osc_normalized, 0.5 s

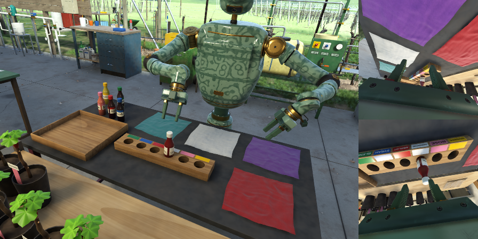R 578 -97 199, 57 8 -82, -13 99 0, 52. L 413 316 160, 16 -55 -82, 96 28 0, 59. Base. Camera 1360 300 666, -80 -36 -48, -44 90 5

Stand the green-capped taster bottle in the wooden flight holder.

[-0.374, -0.559, 0.072, -0.008, 0.005, -0.212, 0.05, 0.000, 0.000, 0.000, 0.000, 0.000, 0.000, -0.08, 0.000, 0.000, 0.000]
